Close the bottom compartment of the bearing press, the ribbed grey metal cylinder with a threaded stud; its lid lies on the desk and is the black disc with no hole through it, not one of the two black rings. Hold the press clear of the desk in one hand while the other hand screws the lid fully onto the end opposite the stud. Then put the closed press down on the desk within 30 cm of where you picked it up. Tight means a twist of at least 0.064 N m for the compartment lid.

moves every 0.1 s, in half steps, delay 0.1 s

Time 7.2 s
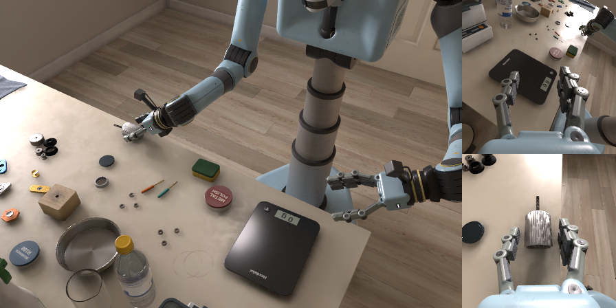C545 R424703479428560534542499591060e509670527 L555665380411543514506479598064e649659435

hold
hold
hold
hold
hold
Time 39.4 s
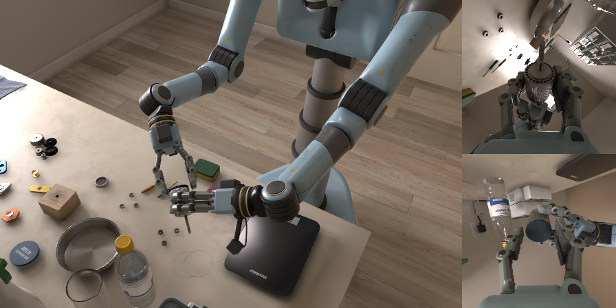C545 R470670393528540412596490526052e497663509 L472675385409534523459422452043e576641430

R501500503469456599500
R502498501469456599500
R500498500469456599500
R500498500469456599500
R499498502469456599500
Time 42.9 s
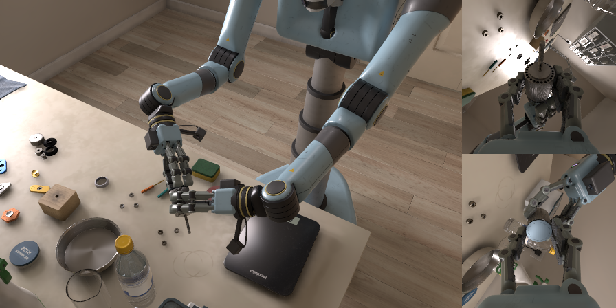C545 R470670393527540412539412472043e497663509 L472675385409534523459423452043e576641430

R502498501529546400500
R502498501529544400500
R500498500531544401500
R499498502531544401500
R501498503529544400500
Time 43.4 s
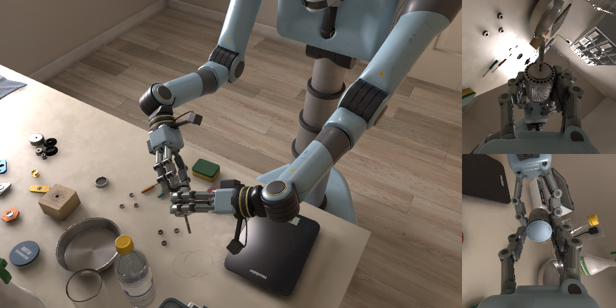C545 R470670393527540412452427452043e497663509 L472675385409534523459423452043e576641430

R502498501529544402500
R502498501531544401500
R502498501531544401500
R499498502529544400500
R499498502527542408500
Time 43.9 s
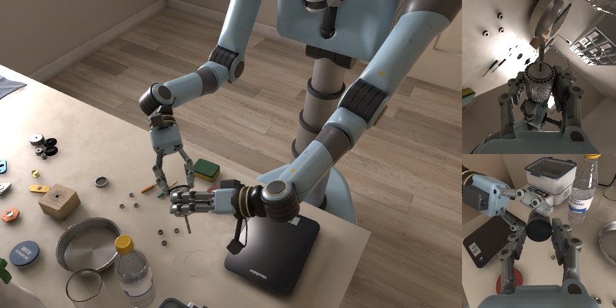C545 R470670393527540412404520480043e497663509 L472675385409534523459423452043e576641430

R501498503518526441500
R502498501
hold
R500498500500500500500
hold
hold
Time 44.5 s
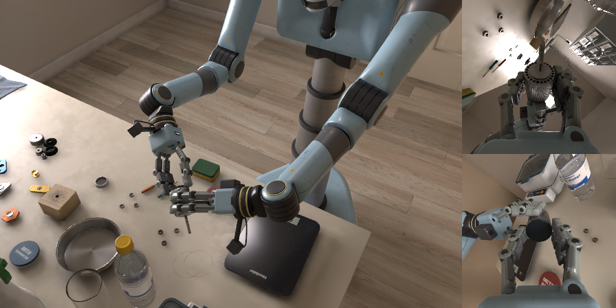C545 R470670393527540412421561503043e497663509 L472675385409534523459423452043e576641430

R501498503500500500510
R501498503500500500509
hold
hold
R500500500497498508500
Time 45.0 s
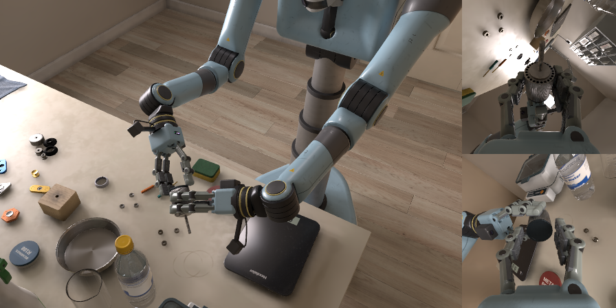C545 R470670393527540412421561503052e497663509 L472675385409534523459423452043e576641430

R500500500487484538500
R502498501478468571500
R501498503472460588500
R501498503471458592500
R500500500471458592500
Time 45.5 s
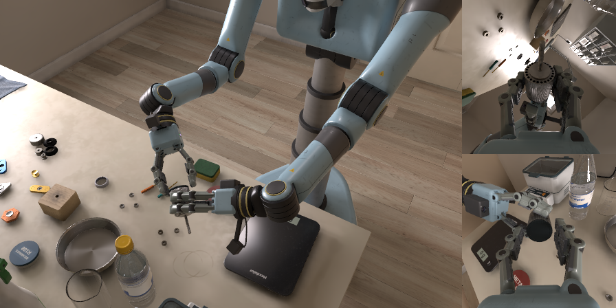C545 R470669393527539412404513476052e497663509 L472675385409534523459423452043e576641430

R500500500471460592500
R500498500471460592500
R501498503473460592500
R502498501473458592500
R502500501471458592500
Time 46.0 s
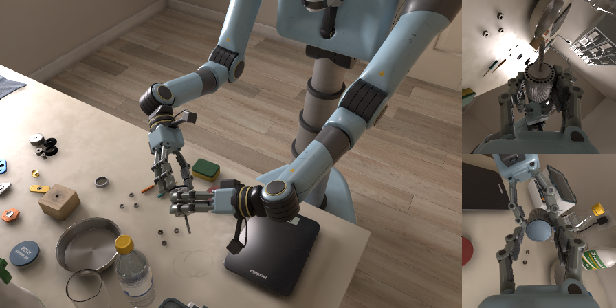C545 R470670393527540412444433452052e497663509 L472675385409534523459422452043e576641430

R500500500471458592500
R499500502471460592500
R499498502471460593500
R502498501471458593500
R502498501473458592500
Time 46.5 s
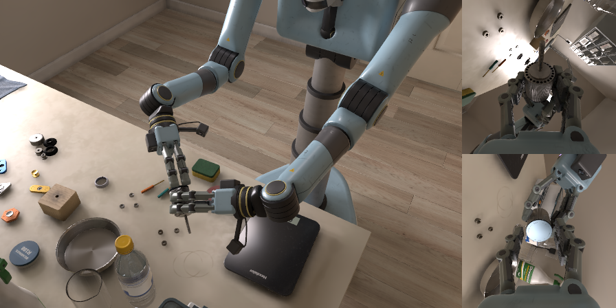C545 R470670393527539412533410470052e497663509 L472675385409534523459422452043e576641430

R502498501473460592500
R500498500471460592500
R499500502471458592500
R499500502471458592500
R502498501471460592500
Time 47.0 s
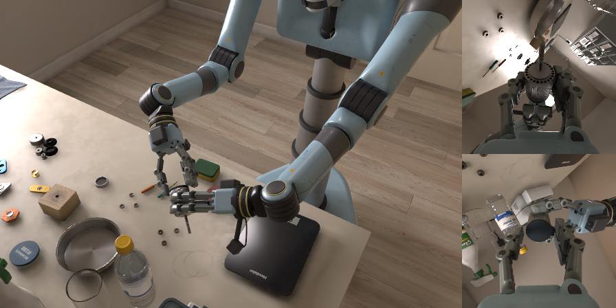C545 R470670393527540412593466513052e497663509 L472675385409534523459422452043e576641430

R502498501471460592500
R502498501471460592500
R499498502473460592500
R499498502473458592500
R502498501471458592500
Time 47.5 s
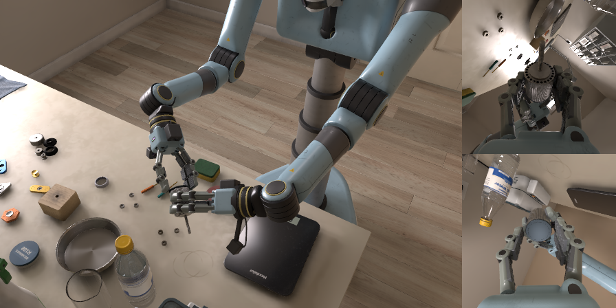C545 R470670393527540412574550545052e497663509 L472675385409534523459423452043e576641430

R500500500473462586500
R502500501482476553500
R502498501493492521500
hold
R500498500500500500479
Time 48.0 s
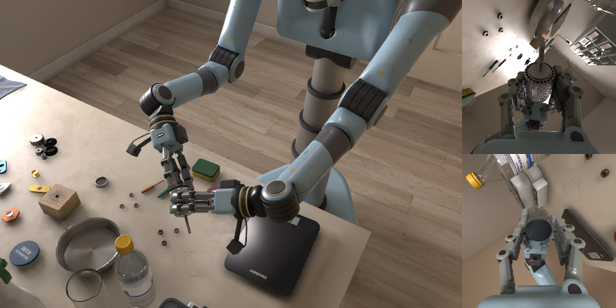C545 R470670393527540412528584546052e497663509 L472675385409534523459423452043e576641430

hold
hold
hold
hold
hold
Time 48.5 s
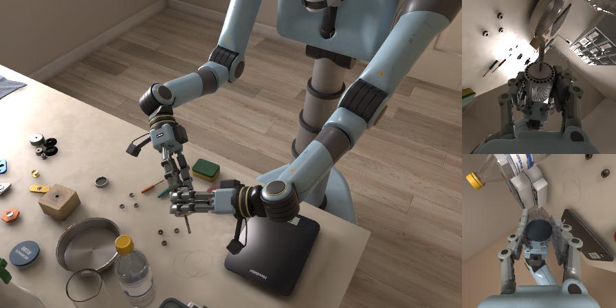C545 R470670393527540412529584546043e497663509 L472675385409534523459423452043e576641430

R501500503503502492500
R501500503513516462500
R501498503522532429500
R502498501528540412500
R502498501529540408500
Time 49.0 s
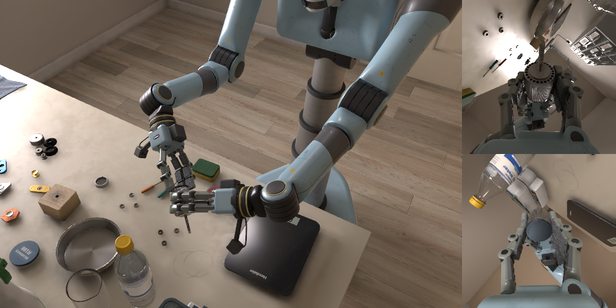C545 R470670393527540412555569548043e497663509 L472675385409534523459423452043e576641430

R502500501529540408500
R499500502527540408500
R501500503527542408500
R501498503529540408500
R502498501529540408500
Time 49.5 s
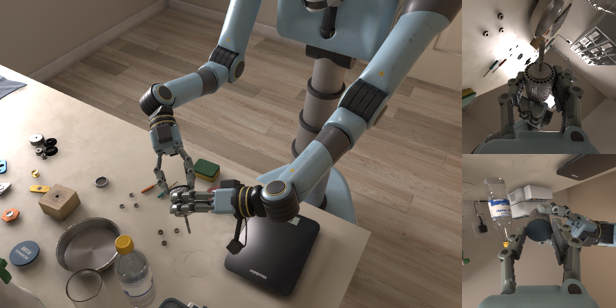C545 R470670393527540412596480520043e497663509 L472675385409534524459422452043e576641430

R502498501529540407500
R502500501528542406500
R501498503527542408500
R501498503529540408500
R502498501529540408500
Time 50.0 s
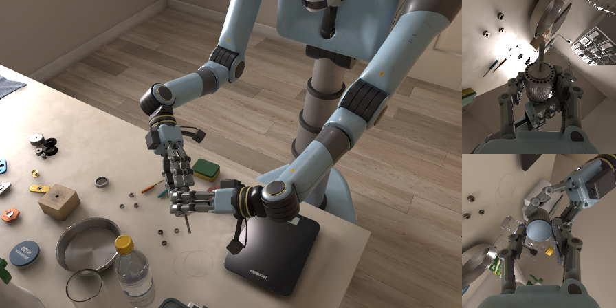C545 R470670393527540412547415476043e497663509 L472675385409534524459422452043e576641430

R502500501527540408500
R502498501527542408500
R501498503529542408500
R501498503529540408500
R500500500527540408500
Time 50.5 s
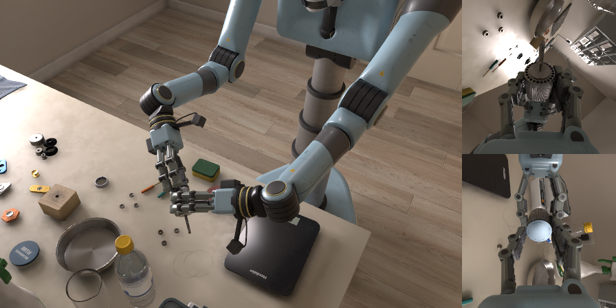C545 R470670393527540412457423452043e497663509 L472675385409534524459423452043e576641430

R500498500528540410500
R501498503525536420500
R502498501521530433500
R502498501516524446500
R500498500514518458500
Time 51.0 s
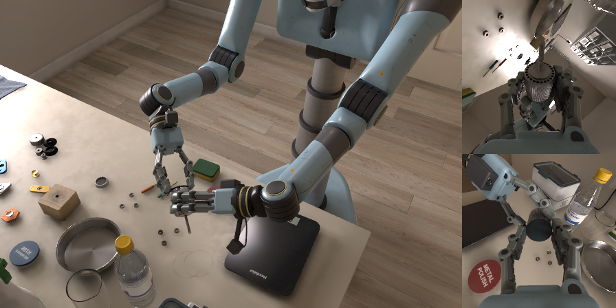C545 R470670393527540412410479463043e497663509 L472675385409534524459423452043e576641430

R502498501511514468500
R501498503506512475500
R502500501504508482500
R500498500504504489500
R500498500503504491500
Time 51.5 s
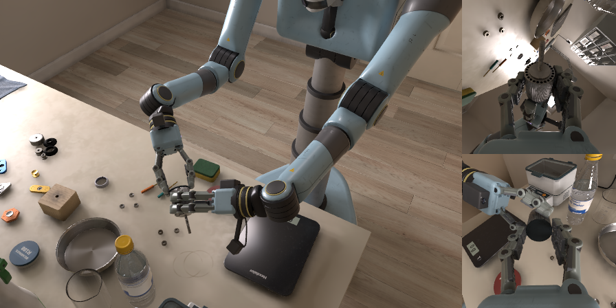C545 R470670393527539412404509475043e497663509 L472675385409534524459423452043e576641430

R501498503503504492500
R501498503503504492500
R502498501503504492500
R500500500503504492500
R500500500503504492500
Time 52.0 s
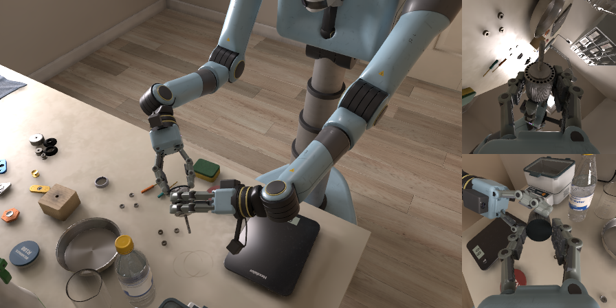C545 R470670393527540412404516478043e497663509 L472675385409534524459423452043e576641430

R499498502503504491500
R501498503503504491500
R502498501499500502500 L502498501500500500500
R502500501499498504500
hold
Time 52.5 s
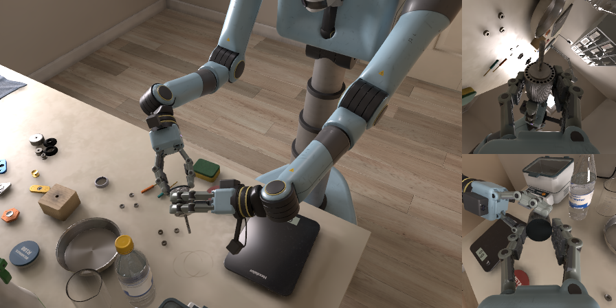C545 R470670393527540412404519480043e497663509 L472675385409534524458423452043e576641430

hold
hold
R500498500500500500516 L500498500
hold
hold
hold
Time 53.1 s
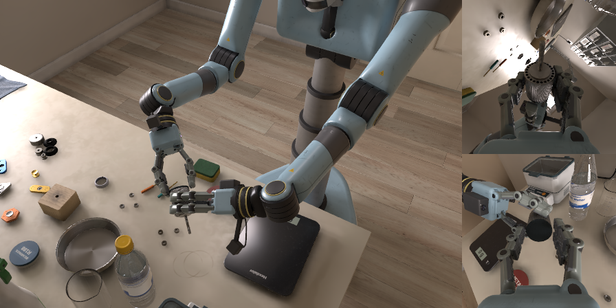C545 R470670393527540412404520479053e497663509 L472675385409534524458423452043e576641430

R501498503501502498500
R501498503506508481500
R500498500512516464500
R500498494519510468500
R501496485527498484500
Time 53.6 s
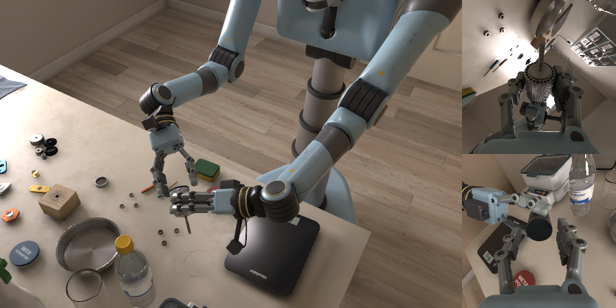C545 R470670393527540413406529484059e497663509 L472675385409535524458423452043e576641430

R501496484530490493500
R501498485530490498500
R501498492530490498500
R500498494531488496500
R502500494529488495500
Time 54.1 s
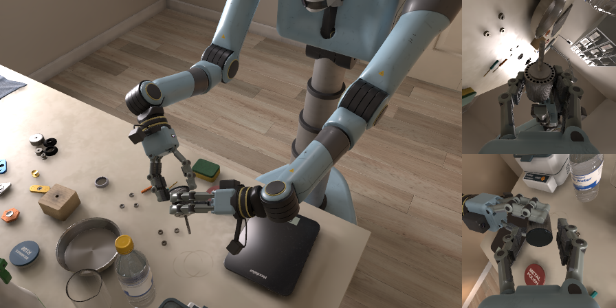C545 R470669389536558427411544492059e492654496 L472675385409535524458423452043e576641430

R504500495529490495500
R505502497527490496500
R505504497522492499500
R504504499513496500500
R502500501506498500500
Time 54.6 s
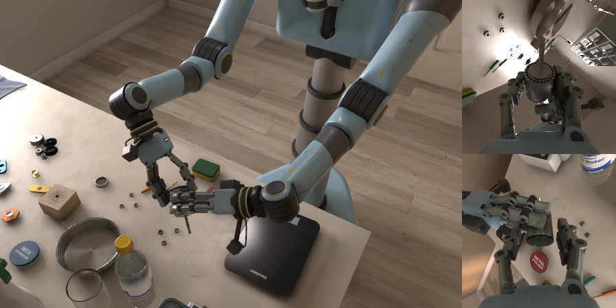C545 R471670388544572447413550495059e488643484 L472675385409535524458423452043e576641430

hold
R499498502500500500472
hold
hold
hold
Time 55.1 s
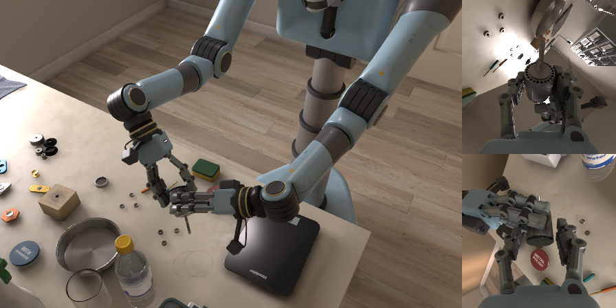C545 R471671388545574450413550496057e487642483 L472675385409535524458423452043e576641430

hold
hold
hold
hold
L499498502500500500515
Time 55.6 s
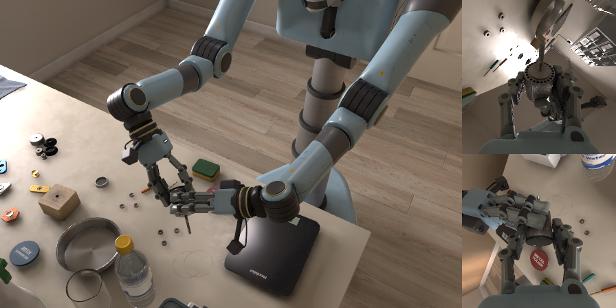C545 R471671388545574450413550496044e487642483 L472675385409534524458423452043e576641430

R502498501
hold
hold
hold
hold
R498492512 L509496499500500500508
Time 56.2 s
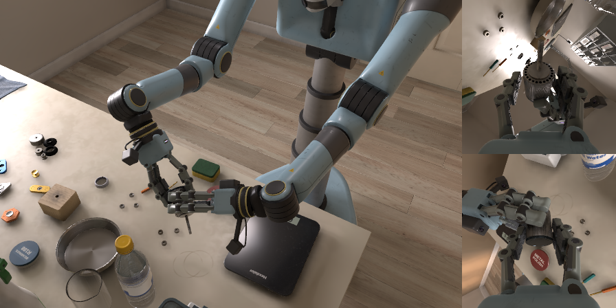C545 R471671388545574450413550496044e487642483 L472675385409534524458423452058e576641430

R490482537 L523492495
R479480563497500503500 L534488493
R467486578489502509500 L538484494
R460502586483504513500 L538484494
R455518590481504519500 L537486491
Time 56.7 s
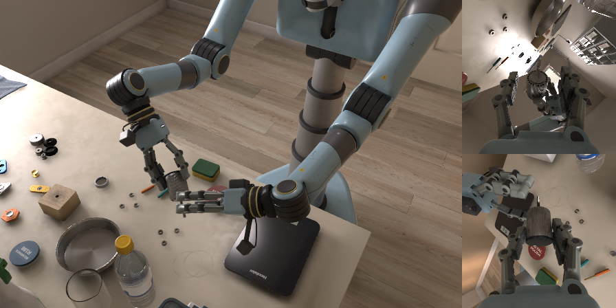C545 R468668397543574448412548496044e485649493 L477673384409535524458423452066e580645431

R452530592480504521500 L537484491
R453536590478506520500 L537484491
R453538588478506520500 L530486493
R453540588480506521500 L515494499
R452544585480506521500
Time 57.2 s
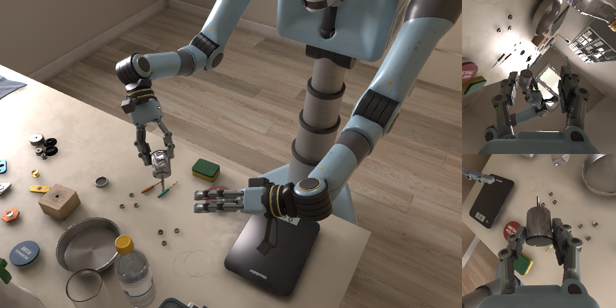C545 R454675423525568431404528493044e481660526 L487669381409535524458423452066e586650432

R452548585478504520500
R454552581478504520500 L500498500
R455554578480506521500
R461554567483506520500
R473548548487506514500
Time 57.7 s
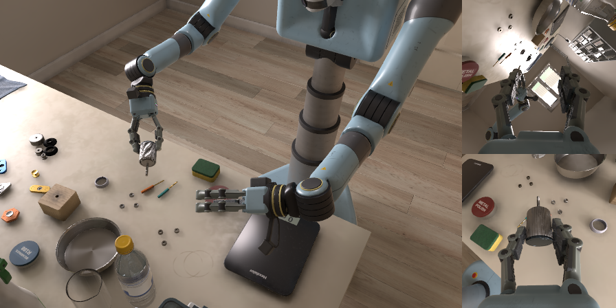C545 R442689444510557419401508493044e477657559 L488669381409534524458423452066e586650432

R485540527490504509500
R495534509
R499524502
R500510500
hold
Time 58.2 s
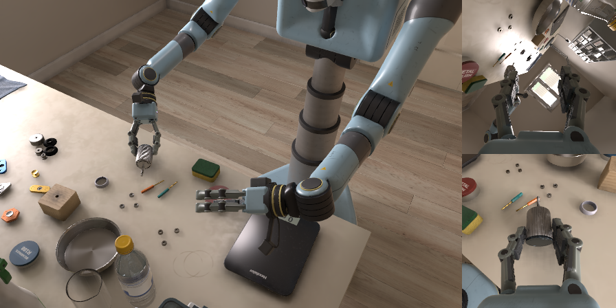C545 R438699451504551414400500495044e480657565 L488669381409535524458423452066e586650432

R502498501
hold
hold
R500498500497500501500
L503500499
hold
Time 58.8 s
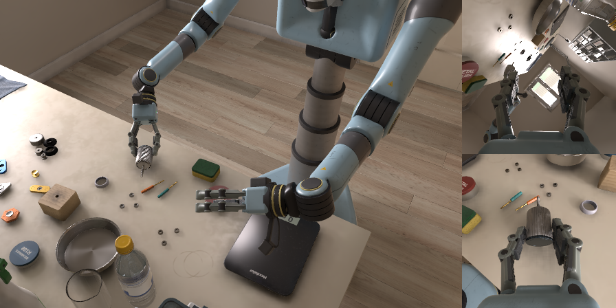C545 R438700451504551414400500495044e480657565 L488669381409535524458423452066e586650432

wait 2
R502500501
R502504501
R502506501
R500506500
R500508500
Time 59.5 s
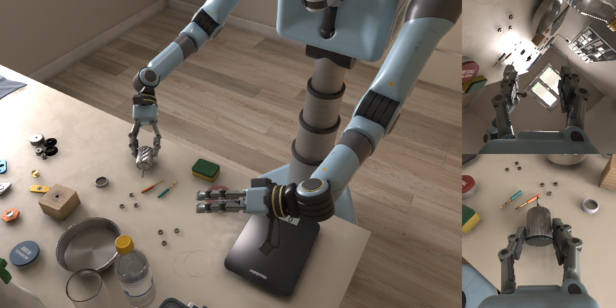C545 R438701451504551414400500495044e481657564 L488669381409535524458423452066e587650432

R500508500
R501508503
R501510503
R499498502
hold
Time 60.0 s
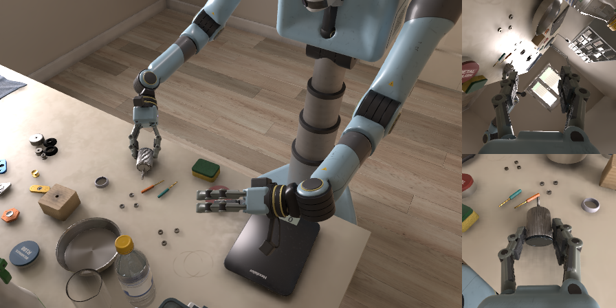C545 R438702451504550413400499495044e482658564 L488669381409534524458423452066e587650432

R500498500
hold
hold
hold
R502498501498500499520
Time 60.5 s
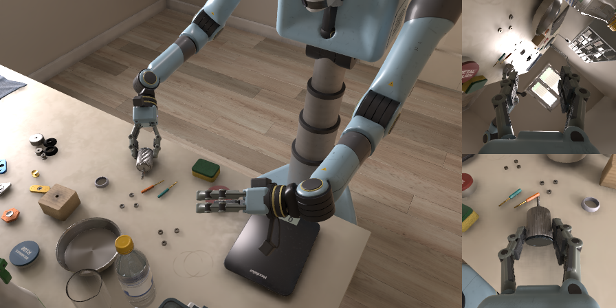C545 R438702451504551414400500495044e481658564 L488669381409535524458423452066e587650432

hold
R501500503500500500500
hold
hold
hold
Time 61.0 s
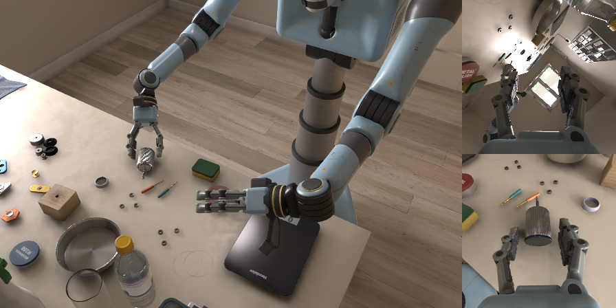C545 R438702451504551414400500495064e481658564 L488669381409535524458423452066e587650432

R499488504
R499468510
R498448518
R499436523
R500428525
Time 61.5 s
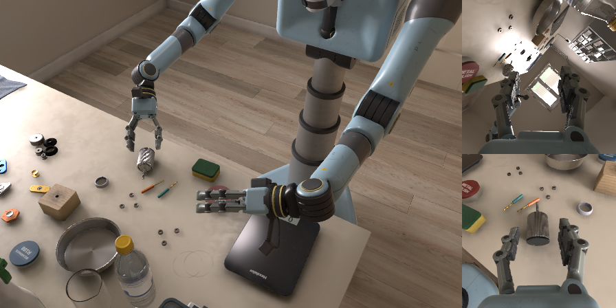C545 R438696453504551414400500495064e478654568 L488669381409534524458423452066e587650431

R499420527
R499434521
R501466511
hold
hold
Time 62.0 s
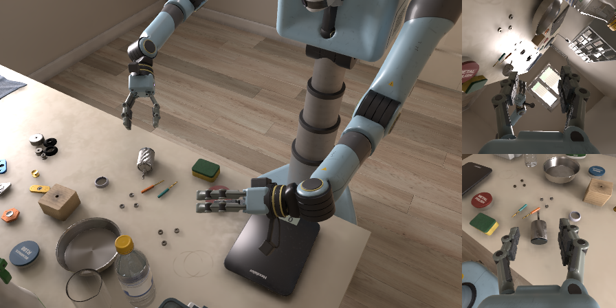C545 R438680459504551414400500495064e468639580 L488669381409534524458423452066e587650431

hold
hold
hold
hold
hold
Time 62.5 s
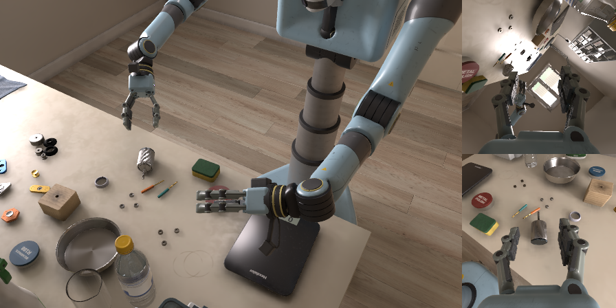C545 R438680459504551414400500495064e468639580 L488669381409535524458423452066e587650431

hold
hold
hold
hold
hold
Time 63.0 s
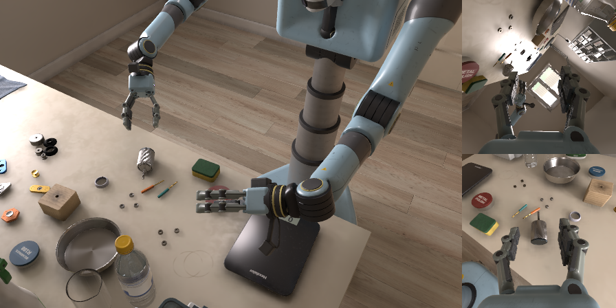C545 R438680459504551414400500495064e468639580 L488669381409535524458423452066e587650432

done
